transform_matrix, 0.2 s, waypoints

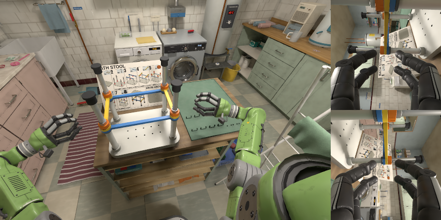R 553 -288 216, 58 82 -1, 1 0 100, 34, tips 18 -25 147, 18 25 147, -18 25 147, -18 -25 146. L 558 276 216, 57 -82 -1, 0 0 -100, 34, tips 18 25 146, 18 -25 146, -18 -25 147, -18 25 147. Base. Head -13 46. Camera 111 -19 671, 68 -16 -72, -23 -97 0
right matrix: -0.817 0.006 0.577 0.553 0.577 0.002 0.817 -0.288 0.004 1.000 -0.005 0.216; gripper: 0.034; thumb: 0.018 -0.025 0.147; index: 0.018 0.025 0.147; middle: -0.018 0.025 0.147; ring: -0.018 -0.025 0.146
left matrix: -0.823 -0.005 0.568 0.558 -0.568 0.003 -0.823 0.276 0.002 -1.000 -0.005 0.216; gripper: 0.034; thumb: 0.018 0.025 0.146; index: 0.018 -0.025 0.146; middle: -0.018 -0.025 0.147; ring: -0.018 0.025 0.147
base: 0.000 0.000 0.000
head: -0.235 0.800

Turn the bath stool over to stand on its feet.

right matrix: -0.834 0.006 0.552 0.555 0.552 0.003 0.834 -0.283 0.004 1.000 -0.006 0.216; index: 0.018 0.026 0.147; middle: -0.018 0.024 0.147
left matrix: -0.840 -0.005 0.543 0.560 -0.543 0.003 -0.840 0.271 0.002 -1.000 -0.005 0.216; gripper: 0.035; thumb: 0.018 0.025 0.147; index: 0.018 -0.025 0.147
